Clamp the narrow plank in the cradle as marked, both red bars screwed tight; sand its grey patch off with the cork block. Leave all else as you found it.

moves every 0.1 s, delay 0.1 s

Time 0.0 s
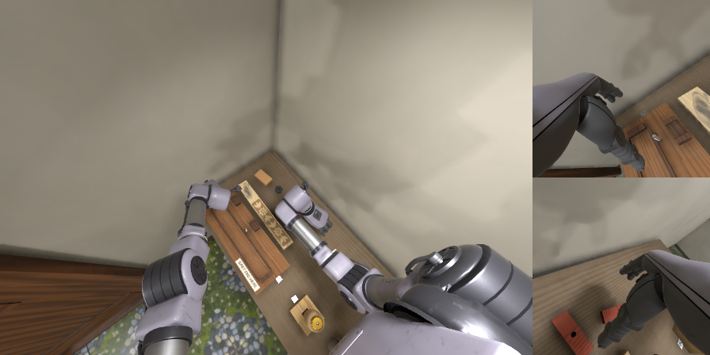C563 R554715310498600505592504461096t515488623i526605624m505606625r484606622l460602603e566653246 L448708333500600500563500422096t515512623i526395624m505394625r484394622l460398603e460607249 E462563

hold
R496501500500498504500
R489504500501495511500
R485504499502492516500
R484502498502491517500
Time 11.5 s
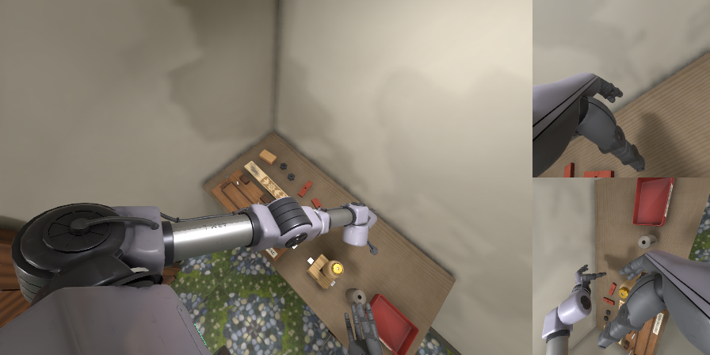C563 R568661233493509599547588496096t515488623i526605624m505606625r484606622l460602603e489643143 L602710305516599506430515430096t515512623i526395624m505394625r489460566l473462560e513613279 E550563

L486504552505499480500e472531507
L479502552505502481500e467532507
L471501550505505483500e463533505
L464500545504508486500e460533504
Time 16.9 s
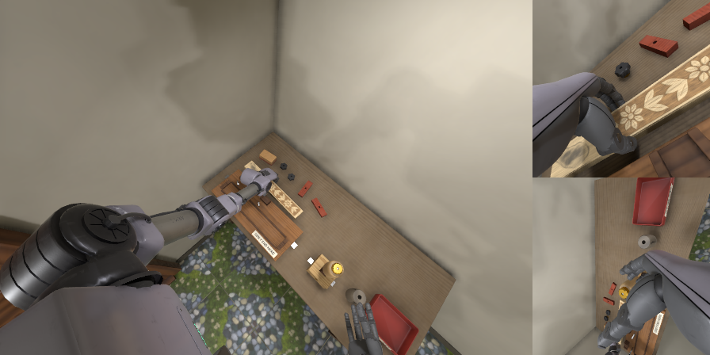C563 R568661233493508599547588496096t515488623i526605624m505606625r484606622l460602603e489643143 L506743363499600500427499432052t515488624i523421625m505421625r489460561l473462556e461643291 E550563

hold
L500499500r500499497l500499498
L500495500
L501489500
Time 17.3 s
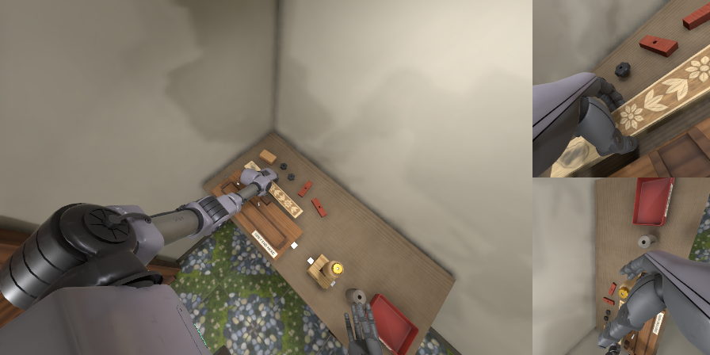C563 R568661233493509599547588496096t515488623i526605624m505606625r484606622l460602603e489643143 L506743363499600500427499432052t515488624i523421625m505421625r488459557l473462554e460643291 E550563

L500478501r500499499l500499498
L500468501
L499460500
L498458498500502499500
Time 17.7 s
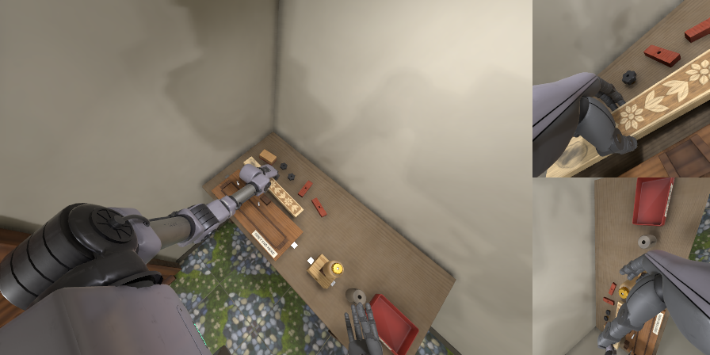C563 R568661233493509599547588496096t515488623i526605624m505606625r484606622l460602603e489643143 L506733363499600500427499432052t515488624i523421625m505421625r488458556l472461552e453647286 E550563

L495464496499505500500
L491473493498509501500
L487482490498513501500
L484489487497516501500
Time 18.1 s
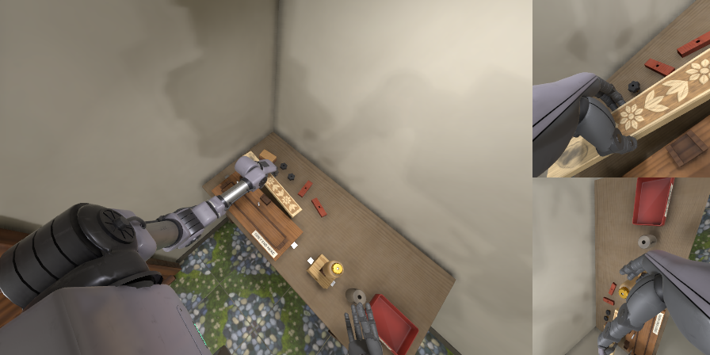C563 R568661233493509599547588496096t515488623i526605624m505606625r484606622l460602603e489643143 L504720361498600499423498437052t515488624i523421625m505421625r488458556l472461551e442648283 E550563

L482494485497518502500
L482494485497518502500
L481494484497519502500
L481494484497519502500
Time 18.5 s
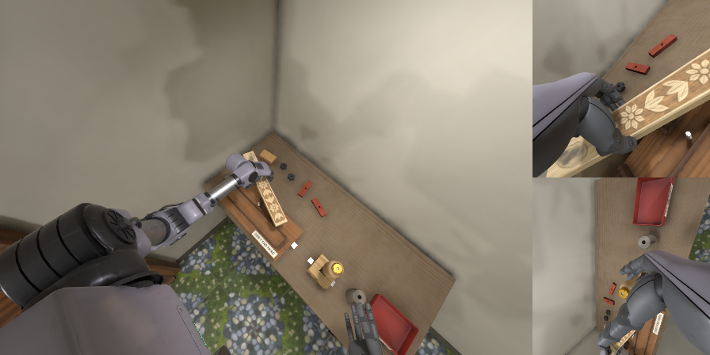C563 R568661233493509599547588496096t515488623i526605624m505606625r484606622l460602603e489643143 L495716354495600496408494460052t515488624i523421625m505421625r488458556l472461551e431647284 E550563

L482495484498518502500
L482495484498518503500
L482495485498518503500
L481494485498519503500
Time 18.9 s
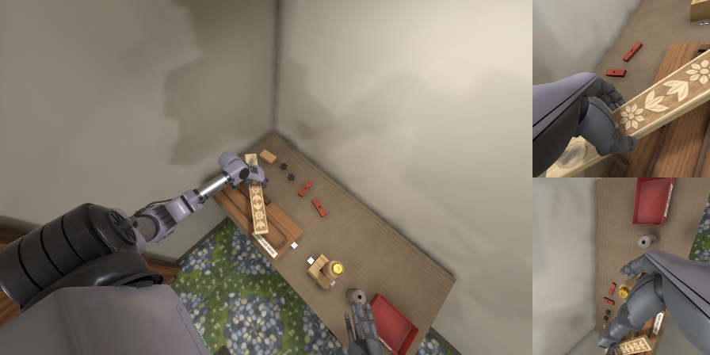C563 R568661233493509599547588496096t515488623i526605624m505606625r484606622l460602603e489643143 L488714346490599496402489486052t515488624i523421625m505421625r488458556l472461551e422645285 E550563

L481494484498519503500t505463491r500499500l500499499
L481495484498518503500
L482495484499518503500
L482495484499518504500
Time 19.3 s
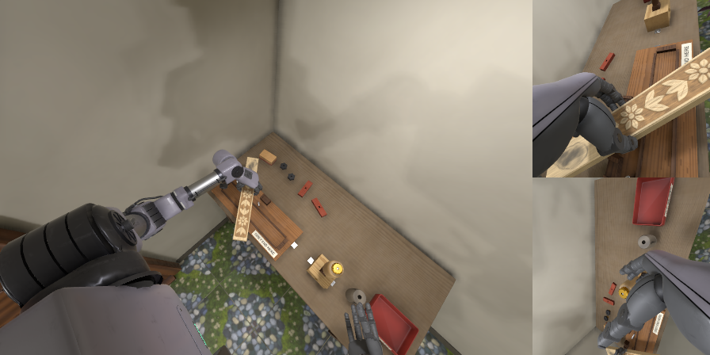C563 R568661233493509599547588496096t515488623i526605624m505606625r484606622l460602603e489643143 L481712340485599497402486510052t516488624i523421625m505421625r488457556l472460551e415642286 E550563

L482494483499518504500
L481494483500518504500
L481494484500518503500
L481495483500518503500
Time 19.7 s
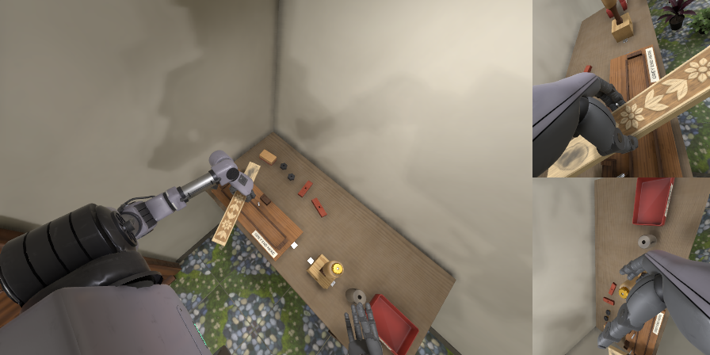C563 R568661233493508599547588496096t515488623i526605624m505606625r484606622l460602603e489643143 L473710334480598502408481535052t516488624i523421625m505421625r488457556l472460551e410640285 E550563

L481495484500518503500
L481494483500518504500
L481494483500518504500t502463490
L482495483501518503500
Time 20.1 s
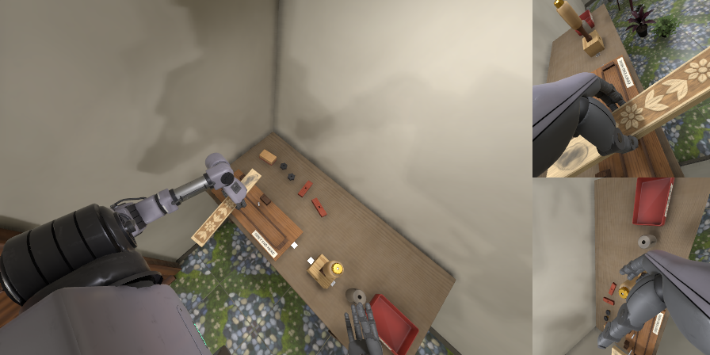C563 R568661233493509599547588496096t515488623i526605624m505606625r484606622l460602603e489643143 L464708326476597509424476560052t516488624i523421625m505421625r488457556l472460551e404638284 E550563

L481495483501518503500
L481495483501518503500
L481494483502518503500
L481494483502518503500
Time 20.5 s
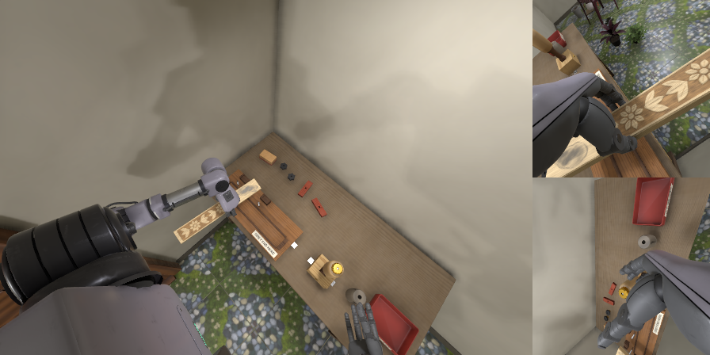C563 R568661233493508599547588496096t515488623i526605624m505606625r484606622l460602603e489643143 L456706319476596518443472577052t515488624i523421625m505421625r488457556l472460551e399636280 E550563

L482495484502517503500
L485496487501514502500
L490497490501510502500
L493498494501506502500
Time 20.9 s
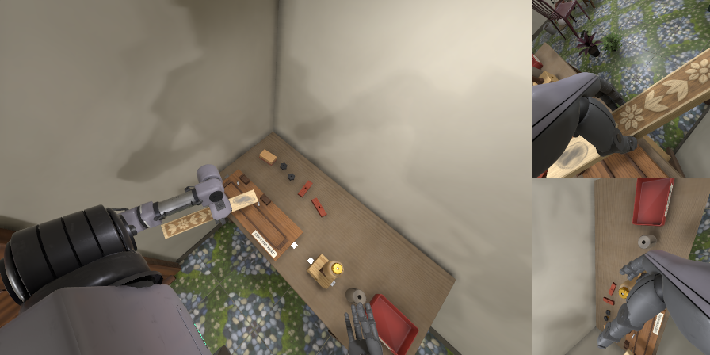C563 R568661233493509599547588496096t515488623i526605624m505606625r484606622l460602603e489643143 L449704313478594525463468587052t515488624i523421625m505421625r488457556l472460551e394634275 E550563

hold
L499499500
hold
L500499500
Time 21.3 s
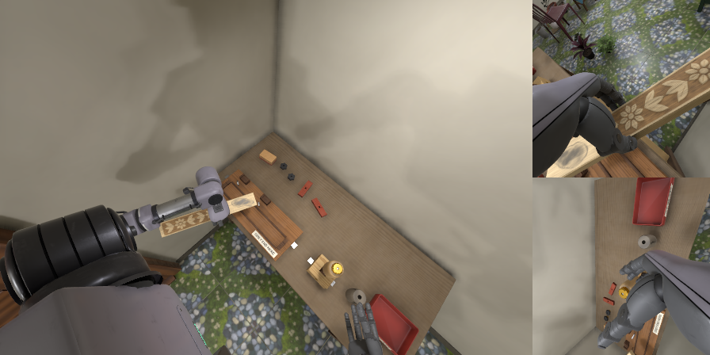C563 R568661233493508599547588496096t515488623i526605624m505606625r484606622l460602603e489643143 L448704312478594527467467588052t515488624i523421625m505421625r488457556l472460551e393634273 E550563

B500500499
B502500492
B506500479
B511501463
B516501449
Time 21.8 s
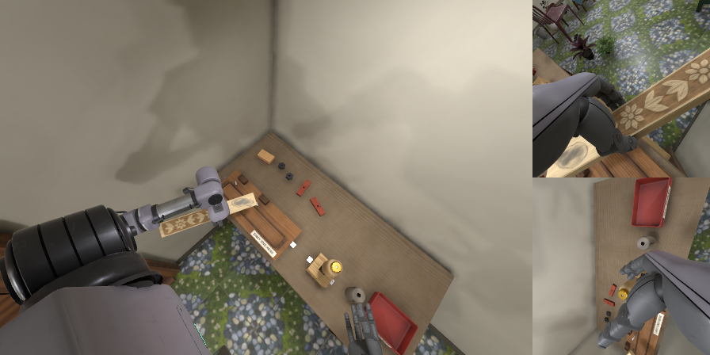C563 R568661233493509599547588496096t515488623i526605624m505606625r484606622l460602603e489643143 L448704311478594527466467588052t515488624i523421625m505421625r488457556l472460551e393634273 E550563

B519501438
B521500430
B522500424
B523500424
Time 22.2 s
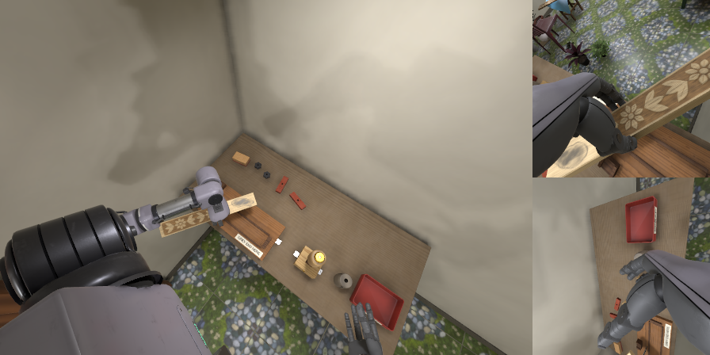C563 R568661233493509599547588496096t515488623i526605624m505606625r484606622l460602603e489643143 L448704312478594527466467588052t515488624i523421625m505421625r488457556l472460551e393634273 E550563

B521501429
B519501435
B516501445
B513500456
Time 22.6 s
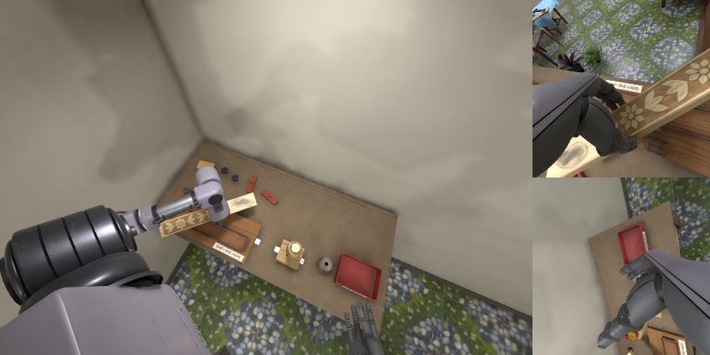C563 R568661233493508599547588496096t515488623i526605624m505606625r484606622l460602603e489643143 L448704312478594527466467588052t515488624i523421625m505421625r488457556l472460551e393634273 E550563

B509500471
B504500488
hold
hold
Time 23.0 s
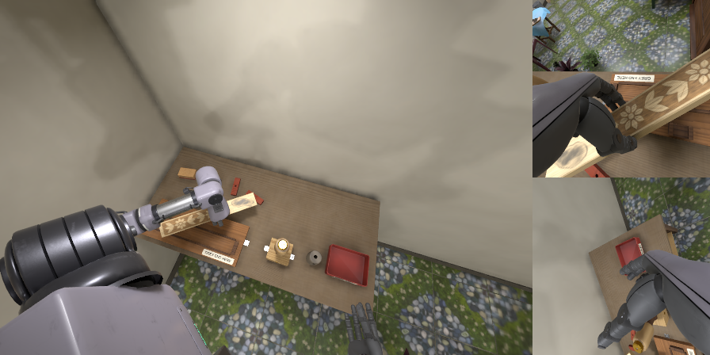C563 R568661233493509599547588496096t515488623i526605624m505606625r484606622l460602603e489643143 L448704312478594527466467588052t515488624i523421625m505421625r488457556l472460551e393634273 E550563

hold
hold
L498500499499502500500
L494501497498504499500
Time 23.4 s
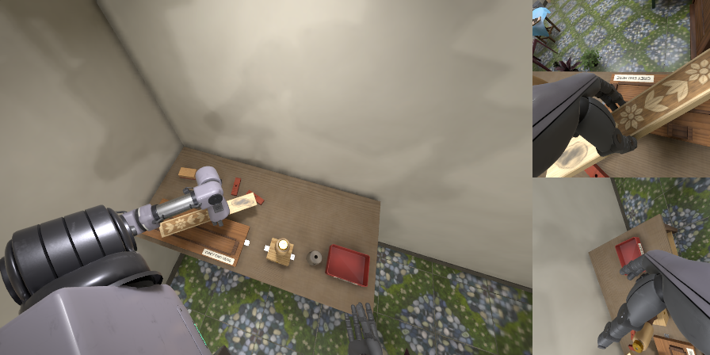C563 R568661233493509599547588496096t515488623i526605624m505606625r484606622l460602603e489643143 L448704312478594527466467588052t515488624i523421625m505421625r488457556l472460551e393634273 E550563

L488504494497508498500
L483505491495511497500
L479507489494514496500
L476508488493516496500t504463491
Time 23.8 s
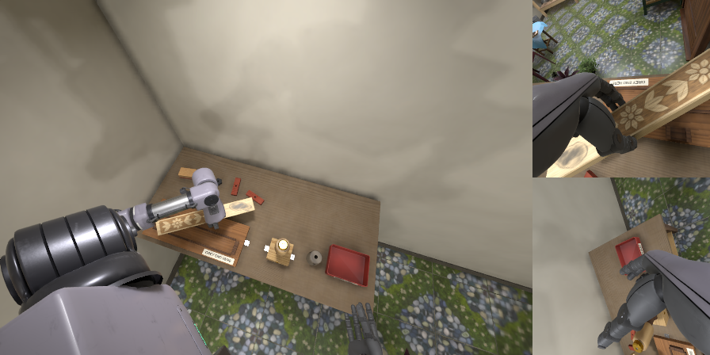C563 R568661233493509599547588496096t515488623i526605624m505606625r484606622l460602603e489643143 L444705309483596524475472593052t515488624i523421625m505421625r488457556l472460551e389630274 E550563

L475509487492517496500
L476509486492517497500
L476509487491517497500
L477508487491517498500
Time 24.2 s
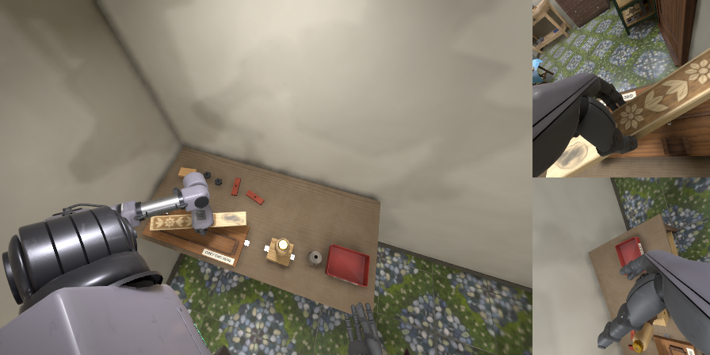C563 R568661233493508599547588496096t515488623i526605624m505606625r484606622l460602603e489643143 L434709303494598517497483598052t515488624i523421625m505421625r488457556l472460551e383624275 E550563

L477509488492517499500
L479510488492516499500
L482515491494513500500
L487519494496509500500
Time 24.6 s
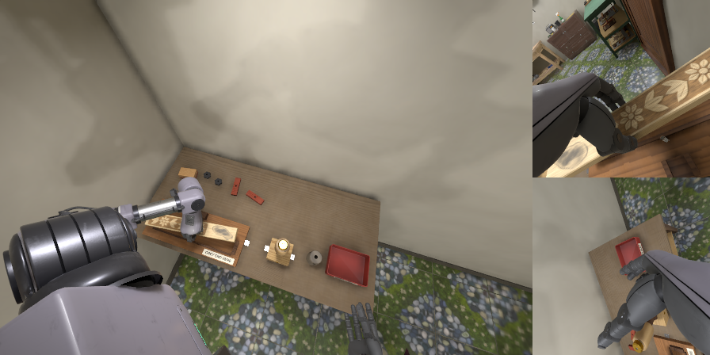C563 R568661233493509599547588496096t515488623i526605624m505606625r484606622l460602603e489643143 L425714297500600505520495598052t515488624i523421625m505421625r488457556l472460551e382624273 E550563

L493525495497505500500
L497528498
L499528500500501501500
L500524500
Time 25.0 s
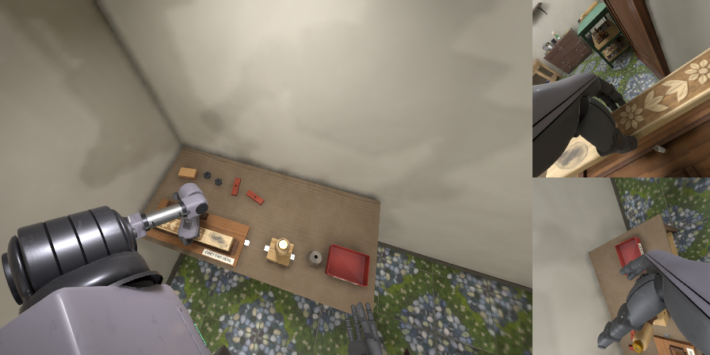C563 R568661233493509599547588496096t515488623i526605624m505606625r484606622l460602603e489643143 L422724295501600500529500596052t515488624i523421625m505421625r488457556l472460551e389632267 E550563

L500516500
L500510501
hold
L500501500500500500500
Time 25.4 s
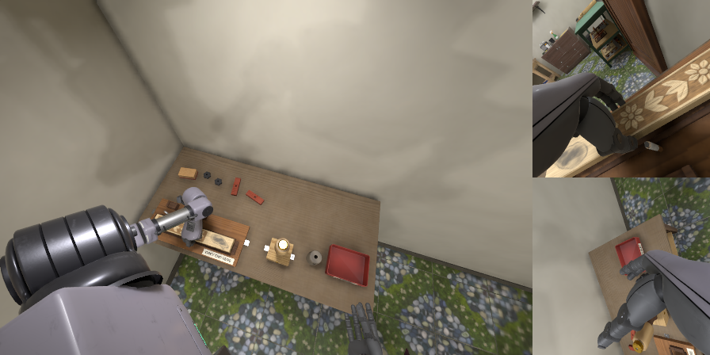C563 R568661233493509599547588496096t515488623i526605624m505606625r484606622l460602603e489643143 L422731295501600500530500596052t515488624i523421625m505421625r488457556l472460551e395637265 E550563

L500499500
hold
L500499500501500500500
L500500501503500500500
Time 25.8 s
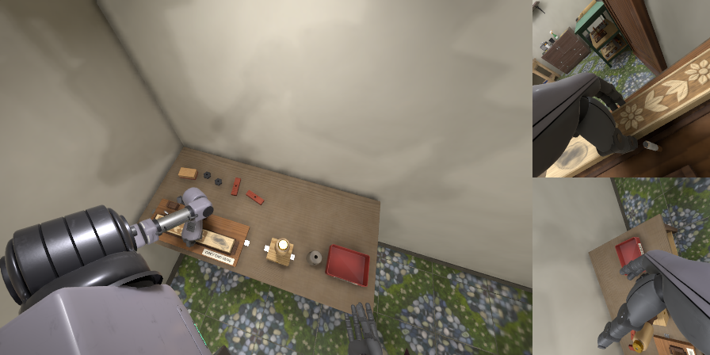C563 R568661233493509599547588496096t515488623i526605624m505606625r484606622l460602603e489643143 L422732295501600500530500596052t515488624i523421625m505421625r488457556l472460551e396637264 E550563

L500502501505500500500
L500503501507500500500
L500503500507500500500
L500504499
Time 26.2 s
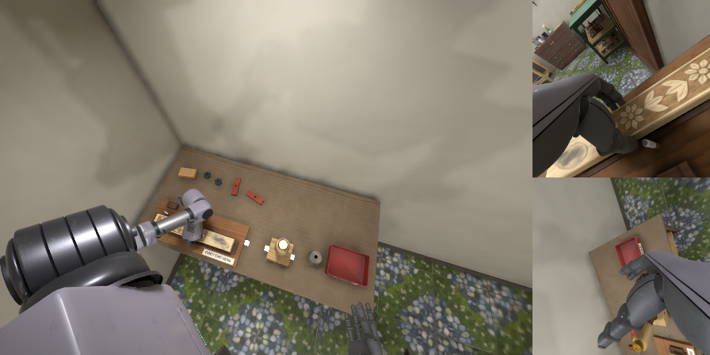C563 R568661233493509599547588496096t515488623i526605624m505606625r484606622l460602603e489643143 L422733296501600507530493595052t515488624i523421625m505421625r488457556l472460551e395637262 E550563

L500505500
L499504501
L497502502
L497503501501500501500
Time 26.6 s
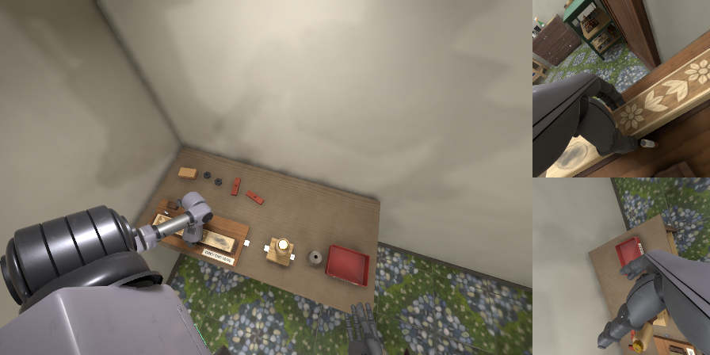C563 R568661233493509599547588496096t515488623i526605624m505606625r484606622l460602603e489643143 L421735296501599510530490595052t515488624i523421625m505421625r488457556l472460551e396638261 E550563

L499504500501500502500
L500504498
L499502497500500502500
L499500497
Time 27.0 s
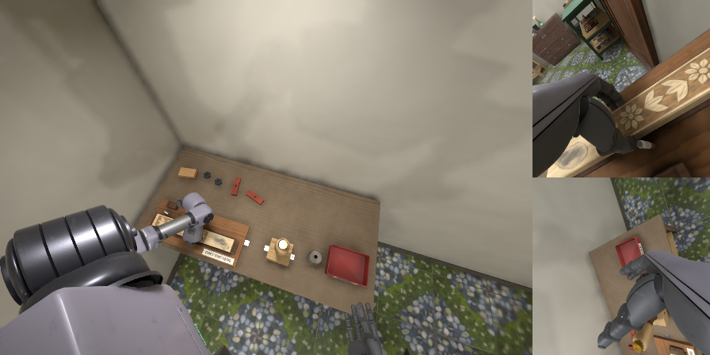C563 R568661233493509599547588496096t515488623i526605624m505606625r484606622l460602603e489643143 L421737296499599511530490595052t515488624i523421625m505421625r488457556l472460551e397639260 E550563

L500500497
L500501499497499501500
L501501501495499501500
L501501502495500502500
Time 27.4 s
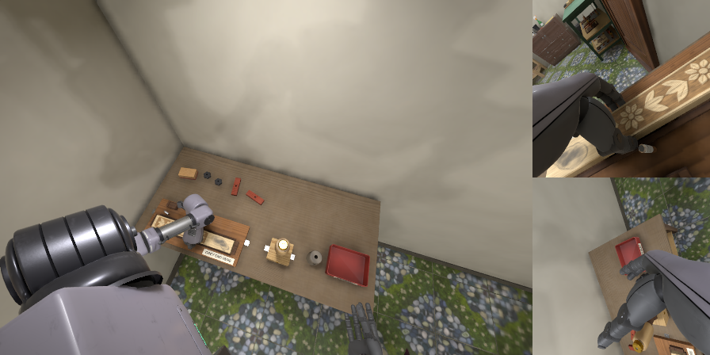C563 R568661233493509599547588496096t515488623i526605624m505606625r484606622l460602603e489643143 L421738295498600509529492595052t515488624i523422625m505422625r488457556l472460551e398640260 E550563

L501501502495500502500
hold
hold
hold
